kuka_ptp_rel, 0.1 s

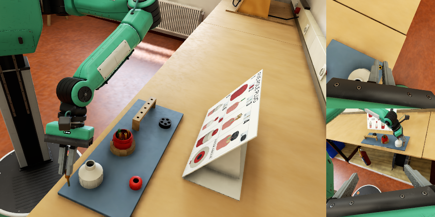R joints 17 71 17 140 -60 70 -12, 371 -233 366, 27 80 -54, 94 -34 -4, 110. L joints 100 31 -116 94 -101 41 35, 705 93 109, 42 -30 -86, -57 -82 0, 9. Torso joints 772. Camera 1153 49 652, -65 47 -60, 50 86 13

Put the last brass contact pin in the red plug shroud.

R: PTP_REL {A1 0.05, A2 0.03, A3 -0.05, A4 0.01, A5 0.01, A6 -0.03, A7 0.01}
L: PTP_REL {A1 1.45, A2 1.20, A3 0.75, A4 1.18, A5 1.44, A6 1.38, A7 -0.96}
L: GRIP(0.0)
